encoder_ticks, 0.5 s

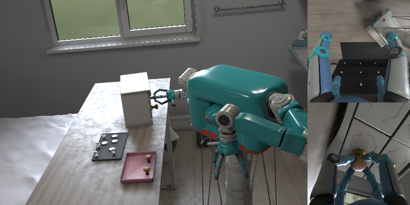R joints -29 22 111 51 109 -87 -75, -122 -773 83, 82 -58 0, -20 -28 94, 28, tips 0 -21 122, 20 0 123, 0 20 122, -21 0 122. L joints 71 68 -46 124 -79 105 -17, 378 254 252, 0 1 -100, 0 -100 -1, 126, tips 0 73 123, 73 0 123, 0 -73 123, -73 0 123. Torso joints 494. Base. Camera 1277 1009 1065, -56 -72 -41, -76 65 -11
1713,2302,3316,2634,3291,1064,1196,28,0,-21,122,20,0,123,0,20,122,-21,0,122,2861,2817,1527,3458,1150,3237,1852,126,0,73,123,73,0,123,0,-73,123,-73,0,123,494,0,0,2048

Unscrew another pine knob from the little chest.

1696,2292,3280,2640,3329,1082,1647,39,0,-25,123,26,0,123,0,25,123,-26,0,123,2861,2817,1527,3458,1150,3238,1852,126,0,73,123,73,0,123,0,-73,123,-73,0,123,494,0,0,2048
